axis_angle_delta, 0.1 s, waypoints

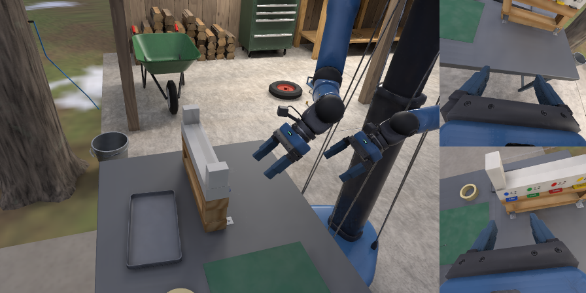R 614 75 1050, 71 -19 -68, -26 -97 0, 70. L 365 129 988, 71 -31 -63, -34 -94 7, 94. Base. Camera 1083 564 1578, -45 -68 -58, -85 52 4

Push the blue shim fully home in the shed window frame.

right position: 0.0 -0.1 -0.1
left position: 0.0 0.0 0.0
base: 0.0 0.0 0.0
